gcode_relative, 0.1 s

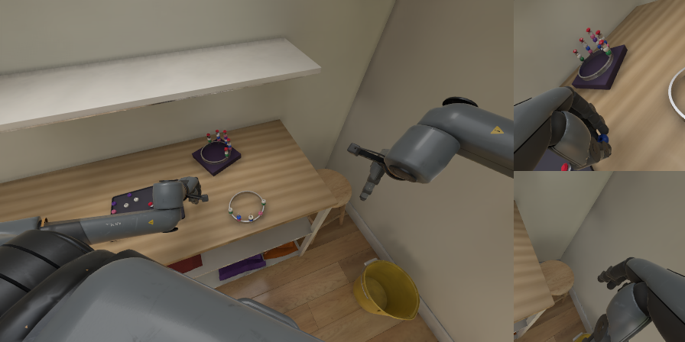R 520 -144 1074, 0 0 -100, 96 -28 0, 96, tips 17 -13 122, 29 106 123, 6 107 125, -18 107 121. L 398 380 857, 0 -1 -100, -90 -44 1, 8, tips 16 -33 124, 25 -59 125, 6 -56 125, -13 -42 59. Camera 121 28 1500, 58 23 -78, 36 -93 0

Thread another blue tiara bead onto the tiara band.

T2 G91 G1 X6.1 Y-26.8 Z2.4 A0.0 B0.1 C2.1 S0.0
